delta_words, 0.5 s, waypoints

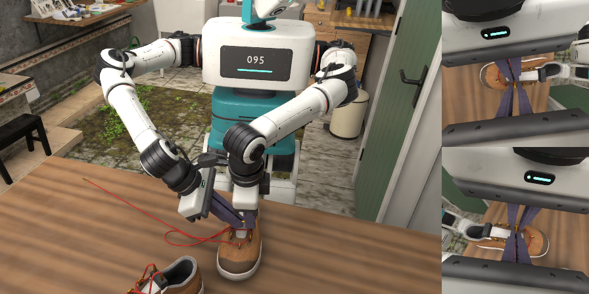R 46 596 597, 63 77 11, -13 24 -96, 4. L 77 583 589, 12 97 23, 12 -25 96, 13. Base. Camera 695, 1 54 84, 100 -1 0

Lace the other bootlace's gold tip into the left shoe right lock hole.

R right 1 up 21 away 3 ccw 1 tipleft 4 close 3 L right 11 up 20 away 2 ccw 1 tipleft 4 open 12 B500500500
